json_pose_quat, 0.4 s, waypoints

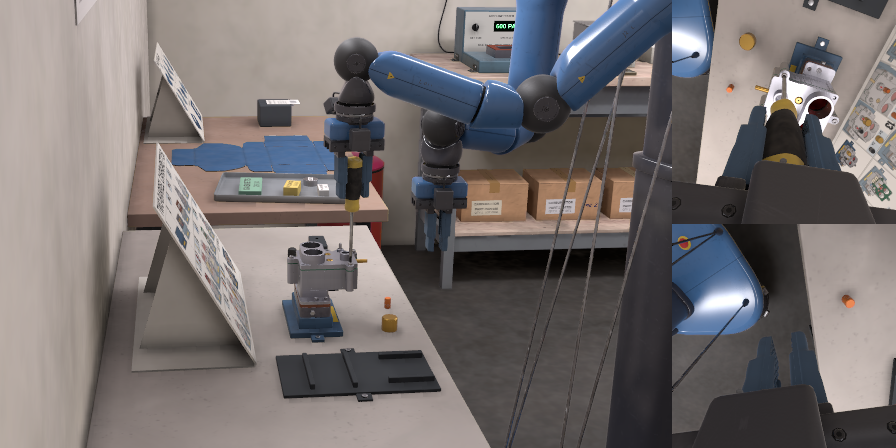R 387 -71 133, 0 -1 -100, 94 -33 0, 14. L 578 -50 261, 0 0 -100, 98 -21 0, 31. Base. Camera 1401 1511 746, -43 -85 -30, -89 45 2
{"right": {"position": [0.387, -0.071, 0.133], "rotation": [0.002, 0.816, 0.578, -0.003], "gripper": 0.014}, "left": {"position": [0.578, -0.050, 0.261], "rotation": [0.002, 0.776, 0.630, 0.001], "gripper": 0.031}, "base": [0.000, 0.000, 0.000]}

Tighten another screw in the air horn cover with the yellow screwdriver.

{"right": {"position": [0.388, -0.071, 0.132]}, "left": {"position": [0.578, -0.049, 0.260], "rotation": [0.002, 0.978, 0.208, 0.001], "gripper": 0.000}}
